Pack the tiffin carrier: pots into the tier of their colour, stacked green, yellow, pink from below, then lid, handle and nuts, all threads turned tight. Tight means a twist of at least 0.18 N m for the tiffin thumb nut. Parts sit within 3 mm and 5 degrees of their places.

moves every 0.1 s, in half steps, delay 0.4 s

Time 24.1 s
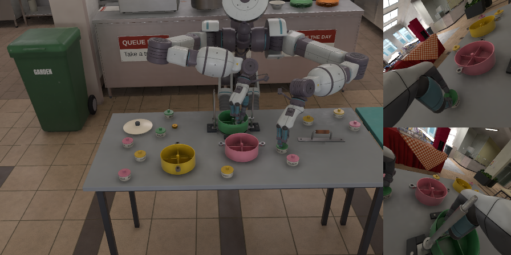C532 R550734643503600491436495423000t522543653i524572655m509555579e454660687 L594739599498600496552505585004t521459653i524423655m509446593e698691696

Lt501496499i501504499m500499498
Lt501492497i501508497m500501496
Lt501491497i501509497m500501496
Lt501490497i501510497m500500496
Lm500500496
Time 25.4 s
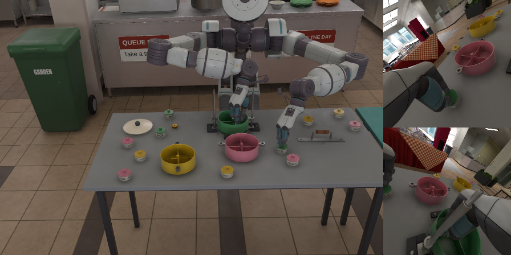C532 R550735643503600491436495423002t521541653i524573655m509555579e454661687 L594739599498600496552505585000t521456653i524427655m509446583e698691696

R500474500500496500500m500497505 L498476502
R498454504500492500500t499498500m500499509e490468515 L485460512
R491436511502488502500m500500505 L471452525
R479424526500482502500i500500499m500500503 L451450541e485474486
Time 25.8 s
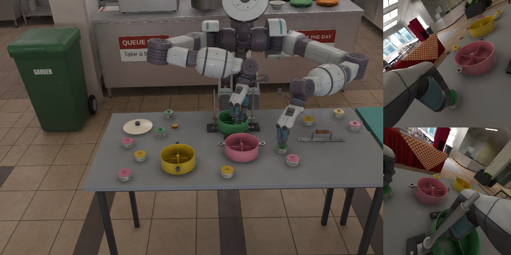C532 R550734643503600491436495423005t522539653i524575655m509555579e454660687 L594738599498600496552505585000t521456653i524427655m509446580e698691696

R469420543500478500500m500500503 L436454551e482472484
R460422556500476500500 L423462560e474478479
R453426559502474502500m500500503 L419468561e470482477
R447434561502472502500m500500503 L419472561500504500500e465484474
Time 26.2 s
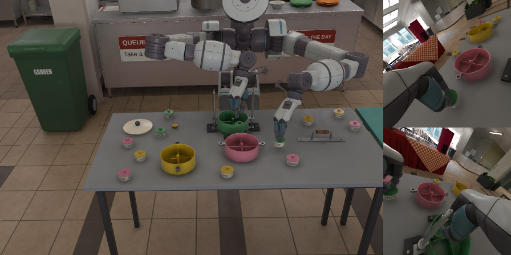C532 R548723645503600491442495419011t521536653i523581655m509554587e451655690 L590730603497600495552505586000t521456653i524427655m509445579e697689695

R439444558502470502500 L419474561500508500500e465484474
R428460550502470502500m500501502 L421476562500514500500e461484473
R419478539502470502500e409552599 L420480566502518498500
R411498526502470502500e406580604 L426482570502518500500
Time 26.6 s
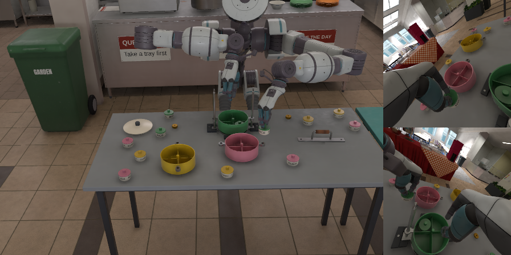C532 R539706656503600492458494409010t521536653i523581655m509553590e437648703 L573722616497600495552505585000t521456653i524427655m509445579e692684691

R401518517502470502500e410582621 L431482577500514500500
R400528517500468502500e422572636 L439482582500508500500
R401532519500468502500 L442482584502504500500
R403538523500468502500 L447488579
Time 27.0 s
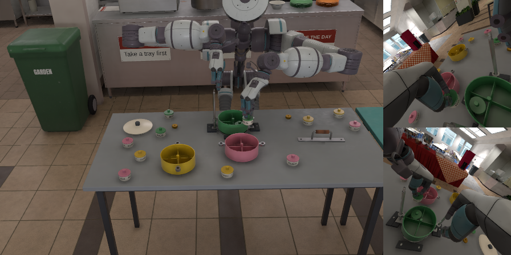C532 R524699667503600493480494402011t521536653i523581655m509554592e417652724 L556717630498600495561505579000t521456653i524427655m509445579e684680686

R405542524502468502500 L452500567
R405544526502468502500 L464514548
R406546528500470502500 L476524534
R410548528500472500500 L488526519e491506495
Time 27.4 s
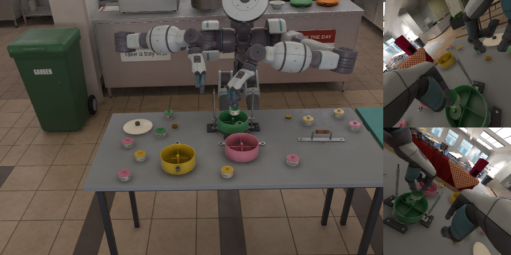C532 R502705671503600494504494400011t521536653i523581655m509554593e400669752 L543713647497600496565505576000t521456653i524427655m509445579e676677681

R412550528500474502500 L495522509
R416554529500476502500e506534595 L500514500e498504500
R423556526502478502500
R440554517502482502500
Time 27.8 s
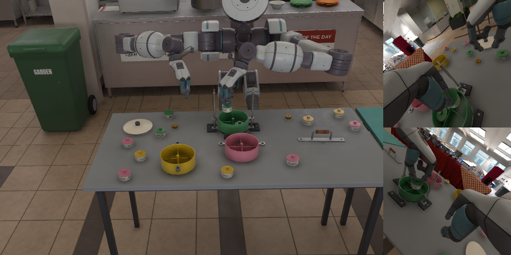C532 R482715676503600495528495404011t521536653i523581655m509554593e393681782 L536717657497600496565505576000t521456653i524427655m509445579e670678678

R460550514502488502500 L500498500
R479540508500492500500
R492528503500496500500
R498514500
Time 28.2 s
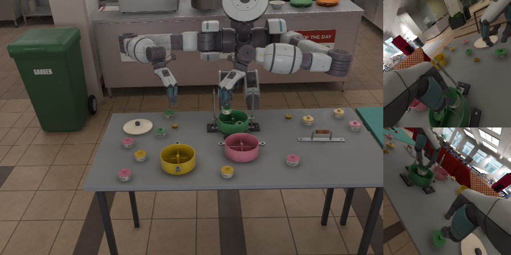C532 R465726682503600496544495410011t521536653i523581655m509554593e394688804 L535719658497600496565505576000t521456653i524427655m509445579e669679678

hold
hold
hold
R500512500t500504500i500498500 L500516500
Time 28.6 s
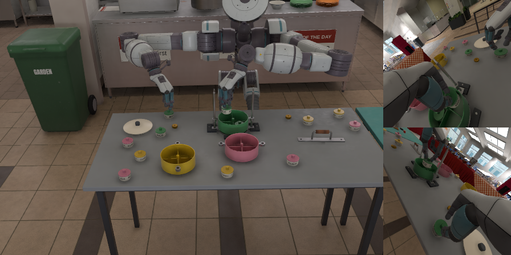C532 R461734683503600496549495413011t521536653i523581655m509554593e395689809 L535719658497600496565505576000t521456653i524427655m509445579e669679678

R500524500t500505500i500496500 L500532498
R500524500t500505500 L500548498
R500514500t500505500i500496500 L500554498
R502506500t500505500i500496500 L502552500
Rt500505500i500496500 L502540500e504520502
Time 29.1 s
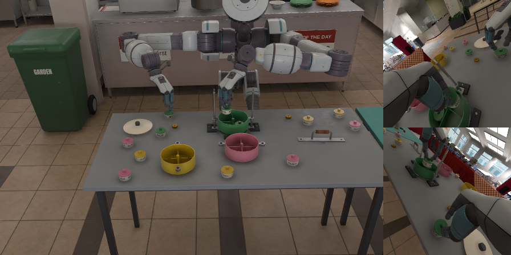C532 R461735683503600496549495413010t521537653i523580655m509554593e395688809 L535720658497600496565505576000t521456653i524427655m509445579e669679678

Rt501500500i500498500e502508500 L500526500e502510500
Rt501504499i501497499 L498516500e500506500
Rt501508497i501493497m500500496
Rt501511497i501490497
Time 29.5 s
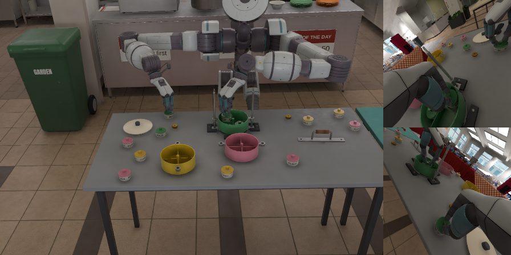C532 R461738683503600496548495413002t521543653i524575655m509554593e395688809 L536731657497600496565505576000t521456653i524427655m509445579e670687678

Rt501510497i501491497m500500496
Rm500500496
Rm500500496
Rm500500496
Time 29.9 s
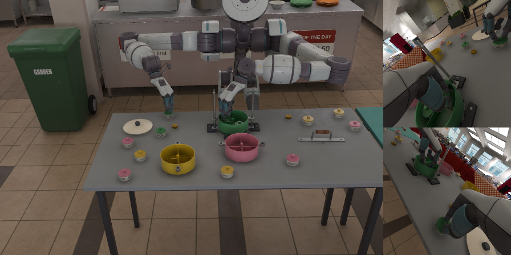C532 R461738683503600496549495413000t521544653i524574655m509554592e395689809 L535735657497600496565505576000t521456653i524427655m509445579e670688678

hold
Rm500500496
R500498500 Lt502493498i501507498m500499499
R500490500m500500496 Lt500498499i500502499m500499500
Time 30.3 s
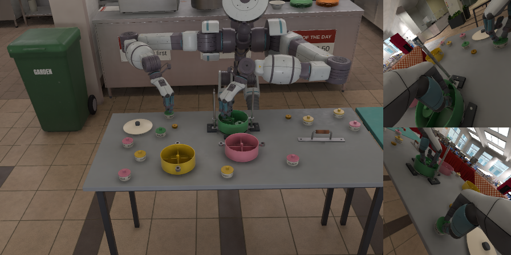C532 R461738683503600496549495413000t521545653i524574654m509555586e395689809 L536735657497600496565505576000t521456653i524427655m509445579e670688678

R504478498 L500498500t500501500i500499500m500501500
R521466494m500501498 L502496500m500501501
R539456490 Lt500501500i500499500
R564456485 L500496500
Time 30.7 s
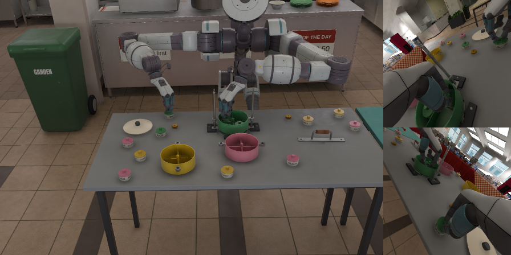C532 R461738683503600496549495413000t521545653i524574654m509555581e395689809 L536735657497600496565505576000t521456653i524427655m509445579e670688678

R583460481 L500496500t500503500i499497500
R593466478 L500486500t500505500i499496500m500500502
R597472479 L500474500i499496500m500503505
R599474479 L504458502m500501508
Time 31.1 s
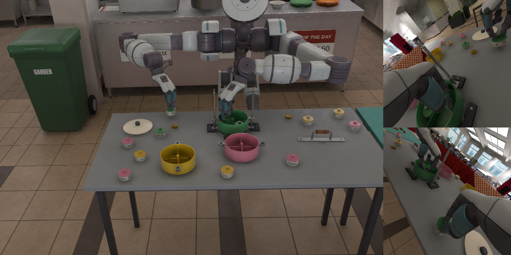C532 R465732682503600496548495413000t521545653i524574654m509555579e394688806 L536735657497600496565505576002t521458653i524425655m509445579e670688678

R599476479 L511448505t501502500i500498500m500500505
R599476479500496500500e512466391 L531448513m500500504e529468513
R599476479498492500500 L552456522m500500503e549468526
R603470475498484500500 L575464530e574480540
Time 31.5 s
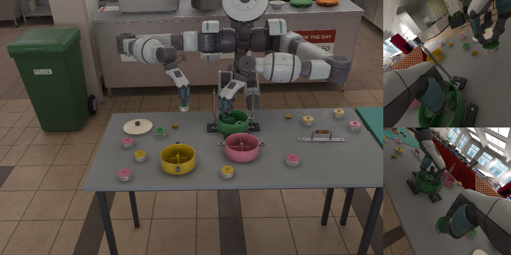C532 R484724678503600497548496413000t521545653i524574654m509556579e393683787 L536731657497600496565505576008t521462653i523422655m509446582e670686678

R601472475500476500500 L593472536m499500503e589488554
R596476470500478500500 L601484535m499499503e597498565
R594478466500484498500 L603490532e596498575
R597484464500490498500 L604500522m500499502e597504583
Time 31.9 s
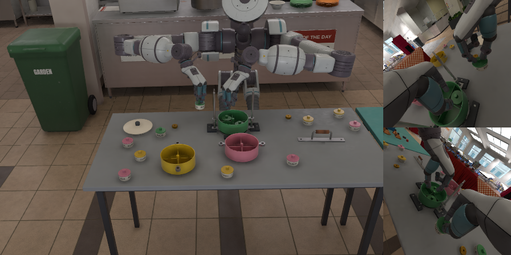C532 R505719674503600496551496414000t521545653i524574654m509556579e396676764 L542721660497600496565505576010t522464653i523420655m509447588e676680681

R595490464 L608506508m500499501e598510593
R586496467e557486408 L607512496e592514597
R574504472e551496423 L606514488e580514597
R553518480e538500444 L605516481500496498500e572512597
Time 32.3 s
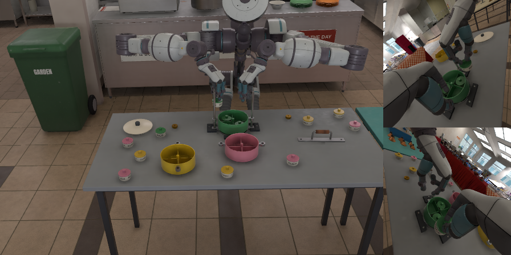C532 R527714667503600497563496422000t521545653i524574654m509556579e405668740 L563716668497600496565505576011t522464653i523419655m508447592e696679695

R534526486 L605514479500492500500e563506600
R517528492 L605514479500484500500
R506522499 L605514479500478500500
R500514500 L603516477500480500500
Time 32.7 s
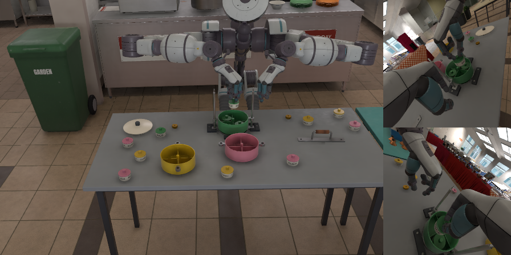C532 R545713660503600498564496424000t521545653i524574654m509556579e417664720 L586719668497600496565505576011t522464653i523420655m508446593e716681716

L601518477500488498500
L599522477
L591530480
L572534484
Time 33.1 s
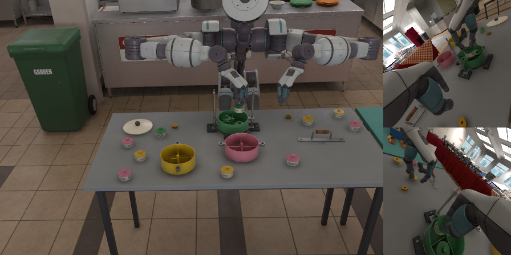C532 R550719658503600497564496424000t521545653i524574654m509556579e421665715 L609722663497600495556506582011t522464653i523420655m508446593e728683737

L552536488
L529532493
L510526497
L502514500
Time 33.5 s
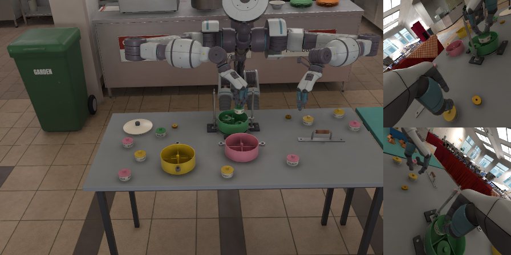C532 R550719658503600497564496424000t521545653i524574654m509556579e421666715 L630727659498600495552505585011t522464653i523419655m508446593e734685754

hold
L500500500
hold
R500502500
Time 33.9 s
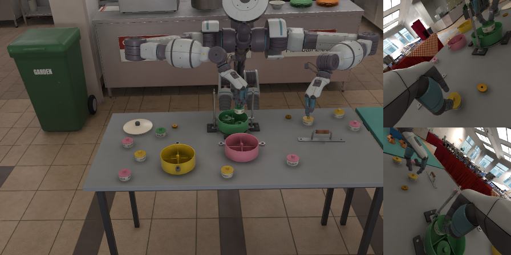C532 R550719658503600497564496424000t521545653i524574654m509556579e421666715 L638734657498600495552505585011t522464653i523420655m508446593e736686760

R500516500
R500532500
R498548500
R498556500e498524498
R500550500e498518498
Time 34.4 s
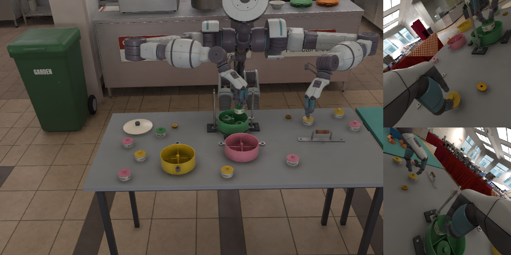C532 R550719658503600497564496424000t521545653i524574654m509556579e421666715 L638734657498600495552505585011t522464653i523420655m508446593e736686760

R502540502e498516498
R500526502
R500516500
R500506500
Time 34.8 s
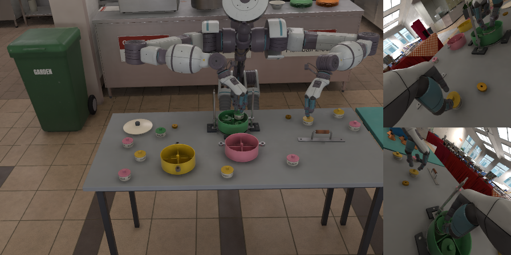C532 R550729658503600497564496424000t521545653i524574654m509556579e420670714 L638734657498600495552505585011t522464653i523420655m508446593e736686760

hold
hold
R500498500t502507498i501493498
R500496500t500502499i500498499
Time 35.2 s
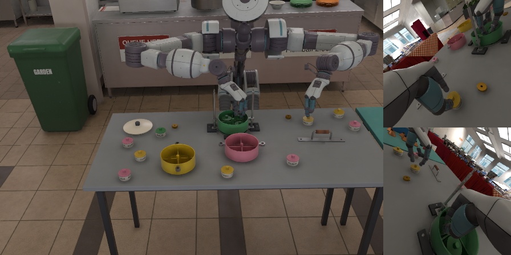C532 R550735658503600497564496424000t521545653i524574654m509556579e420673714 L638734657498600495552505585011t522464653i523420655m508446593e736686760

Rt500499500i500501500
R500496500
Ri500501500
R500494500t500499500i500501500
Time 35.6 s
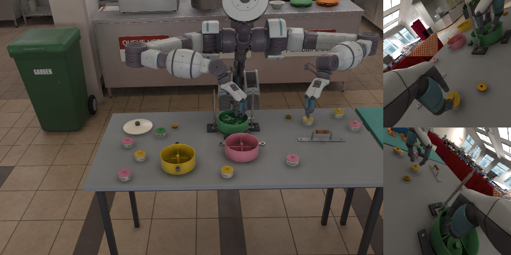C532 R550735658503600497564496424000t521545653i524574654m509556579e420673714 L638734657498600495552505585011t522464653i523420655m508446593e736686760

R500486500t500497500i500503500
R498474500t500493500i499504500m500499503
R496460502m500500505
R489450505m500500506
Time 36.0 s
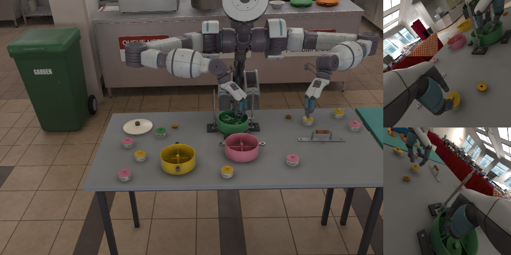C532 R550734658503600497564496424002t521543653i524576654m509556579e420673714 L638734657498600495552505585011t522464653i523420655m508446593e736686760

R472450515m500500504e478476532 Le500502500
R451460527m500498506e464482554 Le500492498
R426472536m500498505e449496581
R409484540m500499505
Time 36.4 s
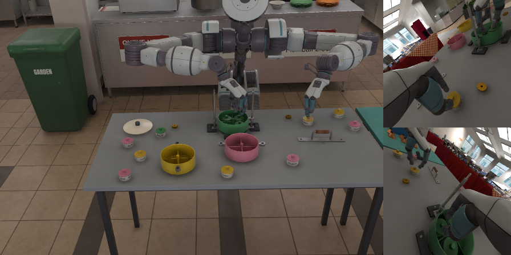C532 R550729658503600497564496424009t521538653i523579654m509555581e420671714 L638734657498600495552505585011t522464653i523420655m508446593e736686760

R399490539
R396494529500502502500m500501502
R396500513499506506500m500501502e456518602
R396506496497510510500
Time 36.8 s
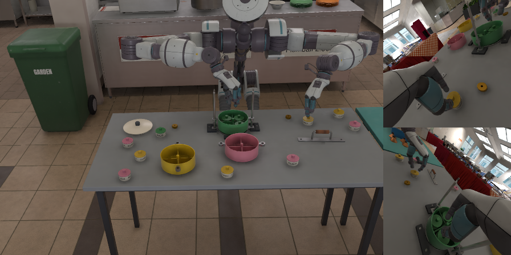C532 R540720663503600497564495424009t521537653i523580654m509553588e412668726 L638734657498600495552505585011t522464653i523420655m508446593e736685760

R398508479492514513500
R401512465490516517500
R404510457490516517500
R407510453490516517500
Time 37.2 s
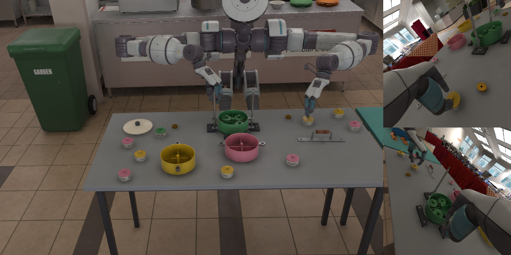C532 R517719670502600496563495422010t521537653i523580654m509554592e400673750 L637734657498600495552505585011t522464653i523420655m508446593e736685760

R407510449492514515500
R407512447493510509500
R407514447495506506500
R405514447
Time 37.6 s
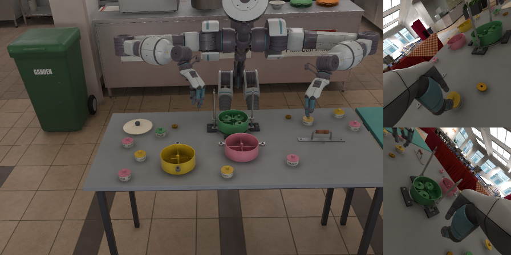C532 R495721663491599489555496416010t521537653i523580654m509554592e396677762 L638734657498600495552505585011t522464653i523420655m508446593e736685760

R409518448e497500510
R417526451
R436532461
R455536475
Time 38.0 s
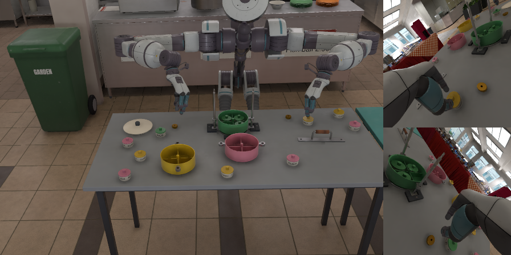C532 R475723651484598486548496413010t521537653i523580654m509554592e395680768 L638734657498600495552505585011t522464653i523420655m508446593e736685760

R475532485
R491526495
R498514500
hold
